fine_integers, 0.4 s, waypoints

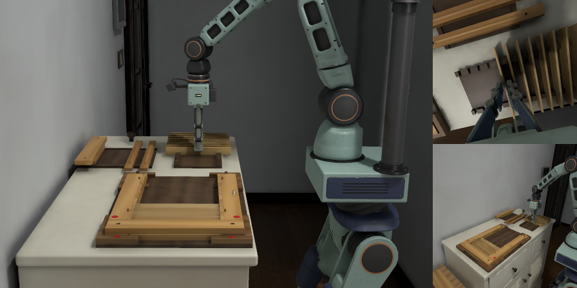R 417 -112 32, 0 0 -100, 0 -100 0, 13. Base. Camera 389 1626 480, -1 -97 -25, -100 1 1
41701,-11218,3168,-31379,-55,-14,1296,0,0,0

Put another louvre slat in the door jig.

41678,-11211,3144,-31435,-56,-121,95,-4,10,0
